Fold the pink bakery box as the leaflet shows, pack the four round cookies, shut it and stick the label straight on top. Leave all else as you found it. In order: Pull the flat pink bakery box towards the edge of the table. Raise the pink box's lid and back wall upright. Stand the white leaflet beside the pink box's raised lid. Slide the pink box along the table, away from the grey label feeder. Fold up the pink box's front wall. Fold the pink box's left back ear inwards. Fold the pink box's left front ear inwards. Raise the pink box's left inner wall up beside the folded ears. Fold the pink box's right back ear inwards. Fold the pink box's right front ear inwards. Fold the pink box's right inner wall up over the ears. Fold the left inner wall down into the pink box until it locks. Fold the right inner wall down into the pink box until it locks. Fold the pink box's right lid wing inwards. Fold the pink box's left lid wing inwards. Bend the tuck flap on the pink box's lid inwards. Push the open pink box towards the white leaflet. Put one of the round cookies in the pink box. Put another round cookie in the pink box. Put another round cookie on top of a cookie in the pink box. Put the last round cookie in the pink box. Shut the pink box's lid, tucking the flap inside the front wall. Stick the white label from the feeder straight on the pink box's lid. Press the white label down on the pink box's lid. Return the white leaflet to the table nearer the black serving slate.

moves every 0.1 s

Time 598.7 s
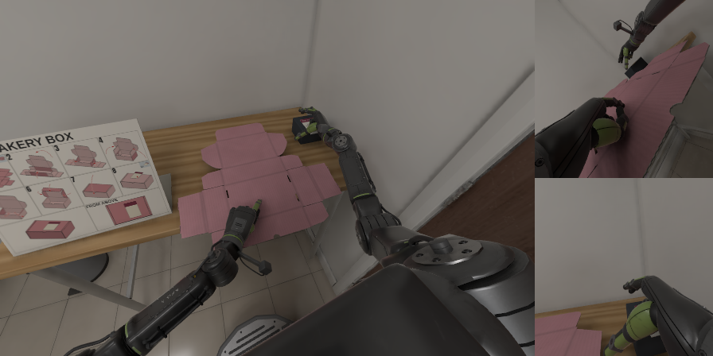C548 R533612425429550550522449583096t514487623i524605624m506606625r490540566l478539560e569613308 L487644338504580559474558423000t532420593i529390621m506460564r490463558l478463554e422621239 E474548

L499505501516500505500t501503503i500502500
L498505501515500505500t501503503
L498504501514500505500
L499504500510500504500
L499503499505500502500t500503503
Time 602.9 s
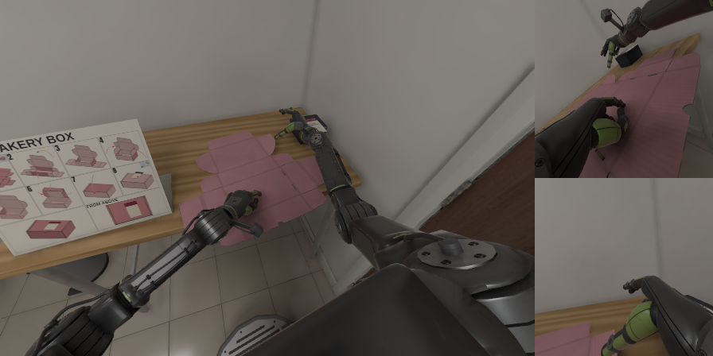C548 R514615431428551546520451585096t518487623i524605624m506606625r490540566l478539560e557610315 L487643345518594528478531407000t533422595i531390621m506460564r490463558l478463554e419611255 E474548

R500501501500500500500 Li494512504
R500501500
Li494513504
Li494513504
Li494514504
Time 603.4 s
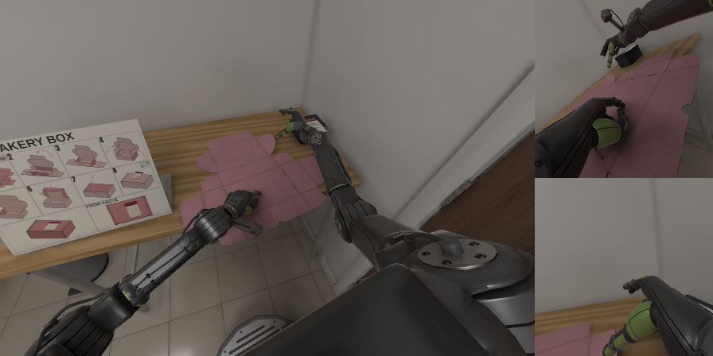C548 R514616431428551546520451585096t515488623i524605624m506606625r490540566l478539560e557610315 L487643346518594527478531407000t533422595i530389621m506460564r490463558l478463554e419611255 E474548

Li494514504
hold
R499500500 Li494514505
Li494515505
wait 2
R510495498494497504500 L496511498499498505500i495517505
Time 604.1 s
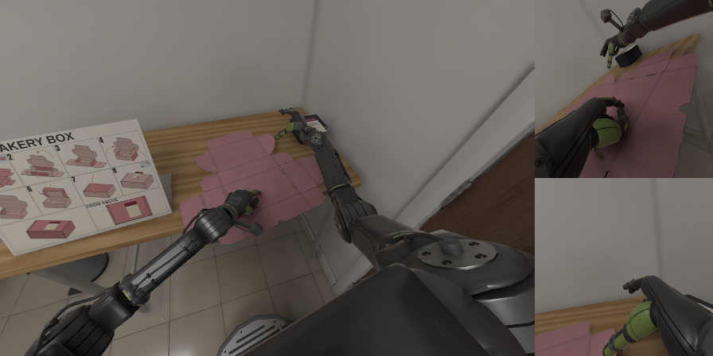C548 R514616431427551545520453586096t515488623i524605624m506606625r490540566l478539560e557610315 L487643346517594528478531408000t533422595i528389621m506460564r490463558l478463554e419611255 E474548

R521490496489494509500 L498510496504498506500e503505496
R526487495487492511500 L499509494505499506500
R522488493487492511500 L499507493504499505500i497517505
R515488493487493510500 L499505490502499503500i498517505
R508488495486493510500 L500504488
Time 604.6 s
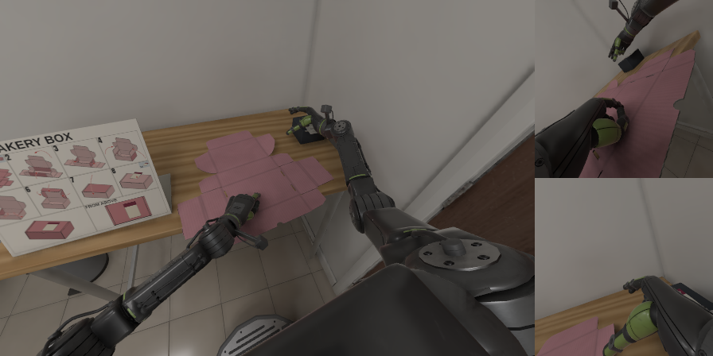C548 R524610427413544522514479597096t515488623i524605624m506606625r490540566l478539560e565605317 L488643343512591539477541412000t533422594i524391622m506460564r490463558l478463554e420615250 E474548

R502489497486494511500 L500504487498500502500
R498489499487494511500 L500505487498500502500
R495490499487494511500 L501505486i500514503
R495490499487495510500 L501505487499500501500i501514503
R497493498492497506500 L500506491503500502500
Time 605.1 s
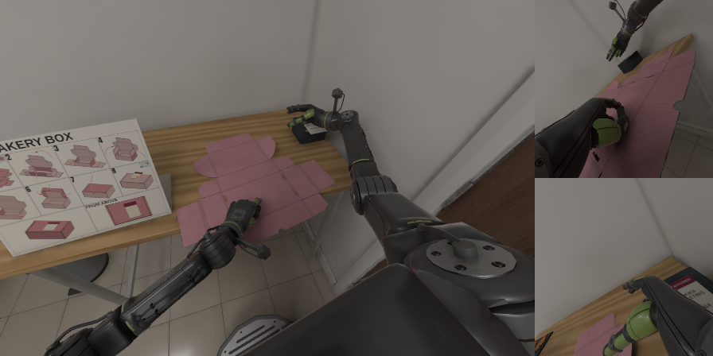C548 R523605426404529503505506600096t515488623i524605624m506606625r490540566l478539560e565596324 L489643338510590541477543413000t533422594i524394623m506460564r490463558l478463554e420617246 E474548

L499507495507500504500i502512503
L499507497510500505500i502510502
L499508498513500505500i503509502
L499508499514500505500t500502502i503508502
L499508500515500506500t500503503i503506501e512511482
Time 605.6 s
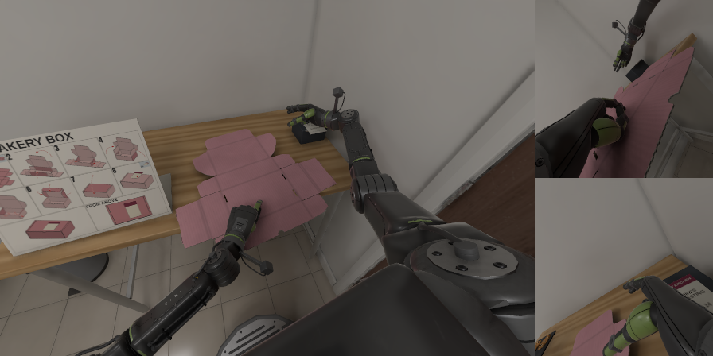C548 R523605426404529503505507600096t515488623i524605624m506606625r490540566l478539560e565595325 L488644339504578562474561425000t532420592i527398624m506460564r490463558l478463554e424623238 E474548

L499508500515500506500t500503504i503505501
L499508501516500506500t501504504i503502500
L498508501516500506500t501504505i502504501e521512480
L498508501516500507500i501503501e513506490
L498508502517500507500t500504505i501502500e502500504
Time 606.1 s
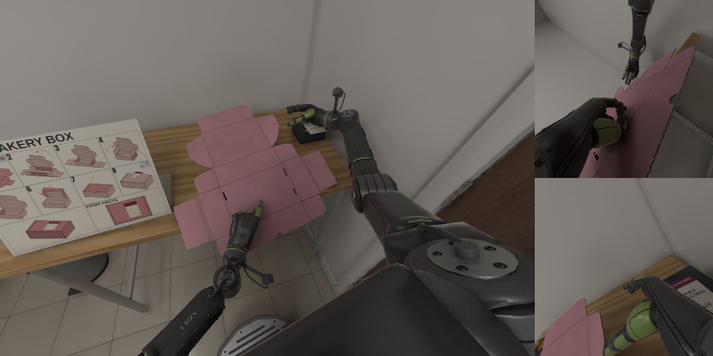C548 R523605427404529503505507600096t515488623i524605624m506606625r490540566l478539560e565595325 L487645341496556583467578446000t533420593i529398624m506460564r490463558l478463554e432628229 E474548

L498508502516500506500t500505505i501501500e496496512
L498506501510500504500i501500500
L498504501i501499500
Lt501504505i501498500
Lt501504505i501497499
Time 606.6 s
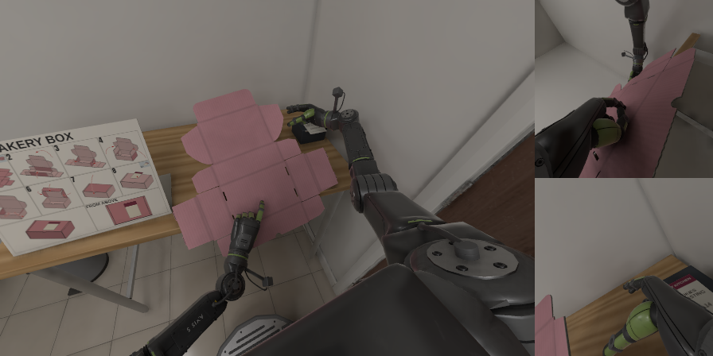C548 R523605427404529503505507600096t515488623i524605624m506606625r490540566l478539560e565595325 L488645341494544590463583457000t533422595i530394623m506460564r490463558l478463554e431627232 E474548

Li501496499
Lt500504503i500495499
Li500496499
R500498498 Lt500503502
Li499498499
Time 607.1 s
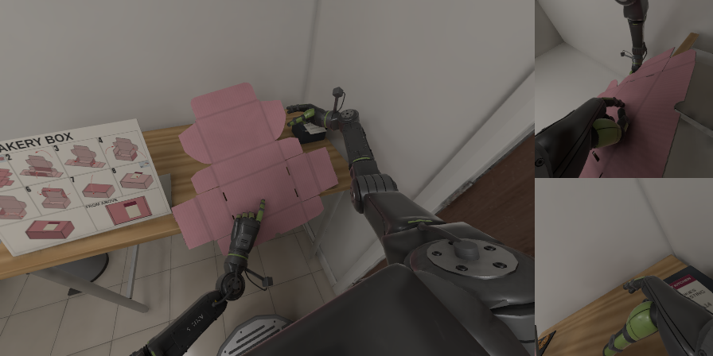C548 R523605426404529503505507600096t515488623i524605624m506606625r490540566l478539560e565595325 L488646341494544589463582457000t533423596i530388621m506460564r490463558l478463554e431627232 E474548

Li499499500
Lt500502501i499500500
Lt500501501
R497497497
R489493491 Li499502501
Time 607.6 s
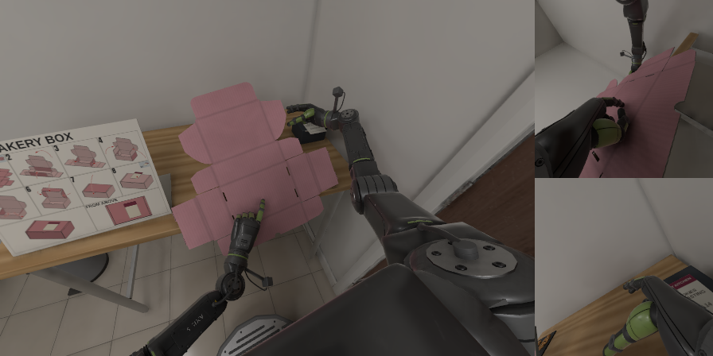C548 R522604426404529503505507600096t515488623i524605624m506606625r490540566l478539560e565596325 L488646341494545589463582457000t533423595i529387620m506460564r490463558l478463554e431627231 E474548

R481489484 Lt500500501i499503501
R478488480
R478489480500499500500
R478492482 Li500504501
R479495484 Lt500501501
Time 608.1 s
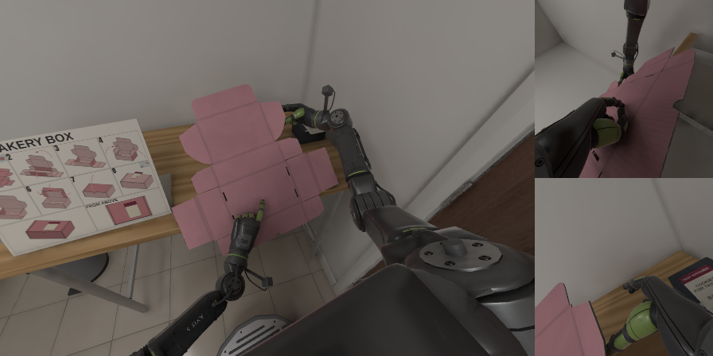C548 R511599416404529502505507600096t515488623i524605624m506606625r490540566l478539560e566604318 L488646341494545589463582457000t533422595i529389621m506460564r490463558l478463554e431627232 E474548

R479497485
R481497487 Lt500501500i500503501
R488497492
Lt499500500
Rt500499500
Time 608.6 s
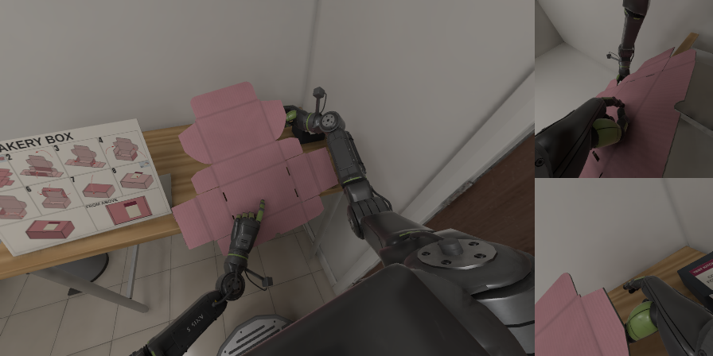C548 R504599412404529502505507600096t515488623i524605624m506606625r490540566l478539560e564607315 L488646341494544589463582457000t533423595i529389621m506460564r490463558l478463554e431627232 E474548

Li499504502
L498500500
R499498498500501499500 L498498500496499500500
R499497499500501498500 L498496501493498500500
R500494500 L498494503491498500500t501499500
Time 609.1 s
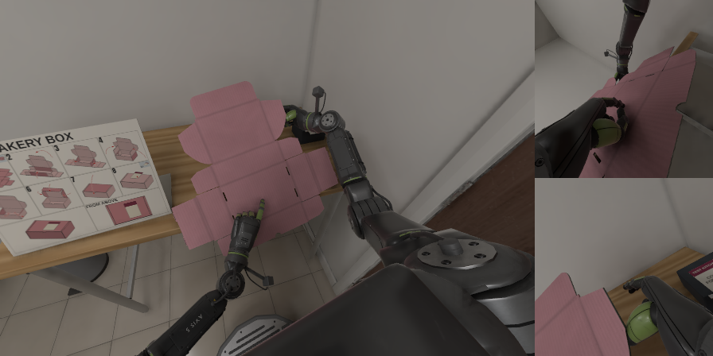C548 R504598412405531503505507600096t515488623i524605624m506606625r490540566l478539560e565607316 L488645341493550586464579451000t532423595i529390621m506460564r490463558l478463554e432628230 E474548

R500492502500501498500t501498499 L498493506491498500500
R500494505 L498493507490498499500
R499496508500501498500 L497493509488497498500i499503501
R499498509 L496494510485497498500
R499500509499500498500 L495496510484498498500
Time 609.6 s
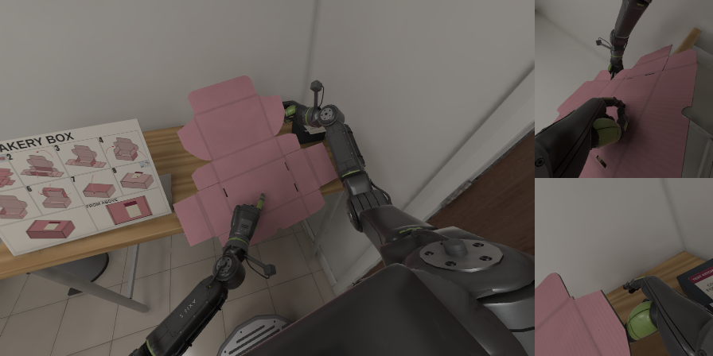C548 R504597417406533505507506600096t514489623i524605624m506606625r490540566l478539560e564604319 L488641344495566575467569436000t533422595i530391622m506460564r490463558l478463554e434628232 E474548

R499502508499500498500t502497499 L495499510484498498500
R500504508500501498500t503497499 L494501510484497498500i497502501
R500509507500500498500 L494504509483497498500
R499514505499498498500t504496498 L494507507481498497500i496502501
R499516502499497498500t504495498 L494508505480498497500
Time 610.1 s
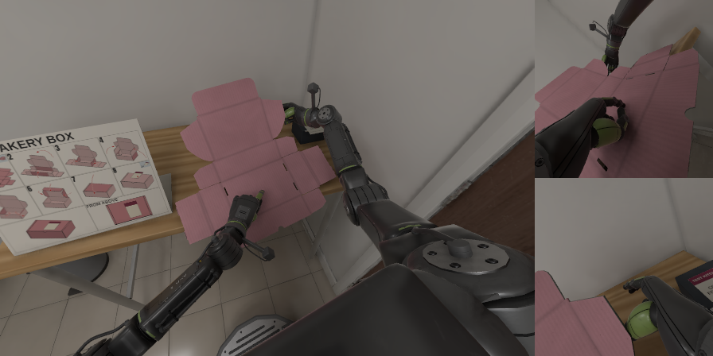C548 R505602420407537503506507600096t514489623i524605624m506606625r490540566l478539560e562602322 L488641346501583555471553420000t533422595i530390621m506460564r490463558l478463554e428622244 E474548

R500517501500497499500t504494497 L494509504480498497500i496502501
R501518499500496499500 L494509503480497497500
R501517497500496498500t504495498 L494509502480497498500
R501513496499496498500 L495508502483498498500i495503502
R501509495499497498500t503495499 L496506500487499499500
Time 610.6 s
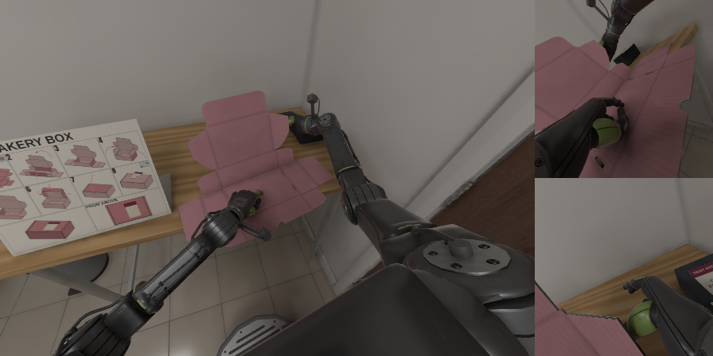C548 R505611419408540496499507600096t517487622i524605624m506606625r490540566l478539560e560601322 L488643345508595531475532409000t533422595i528387620m506460564r490463558l478463554e426616252 E474548

R501503495500498499500 L496505499491499500500i496506503
Li497506503
Rt499497498 L496506499i498507503
Li498507503
Rt498498498
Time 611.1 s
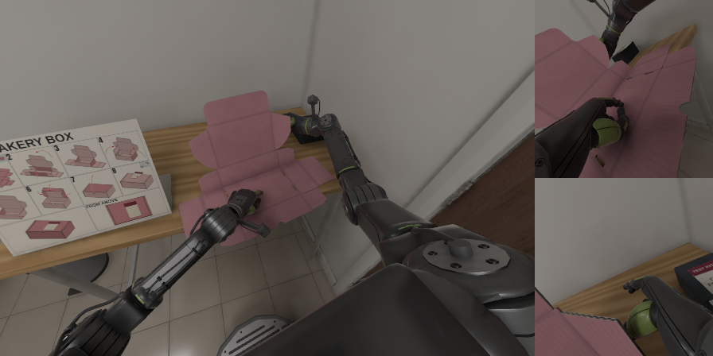C548 R506612418409540495498507600096t518486622i524605624m506606625r490540566l478539560e561601322 L488642345509596528475529408000t533422595i528386620m506460564r490463558l478463554e425615254 E474548

R500499499t497498499 Li498508503
R500499497500499499500t497498499 L497507499498498502500i498509503
R501498490501494495500t497497499 L497509499504498500500
R501497482501489491500t497497498 L497511498508499498500i498510503
R501497477501487490500 L496510498505499499500i498512504
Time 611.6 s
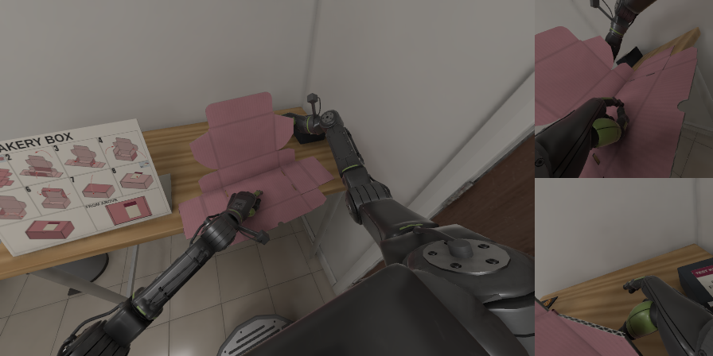C548 R506612413413548486488507599096t516487622i524605624m506606625r490540566l478539560e563601321 L488644346511592537476539411000t533421594i528387620m506460564r490463558l478463554e426617249 E474548

R500498475502487490500 L497507498t500501500i498513504
R499502475502486491500t498496498
R498506476502486491500 Li498513504
R497510477503487491500 Lt500502502
R496513478503488491500t498497499
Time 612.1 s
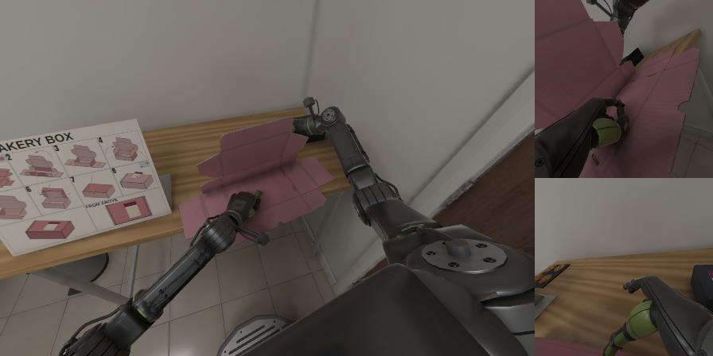C548 R506616400429563469465507593096t515486621i524605624m506606625r490540566l478539560e567600321 L488644346511592538477540411000t533421593i529389621m506460564r490463558l478463554e426618249 E474548

R496515479502489493500 Lt499502502
R496517481502490494500 Li498513504
R497518482501492495500
R497516485501494496500 Lt500502502
R498510491501496498500 Lt500502502
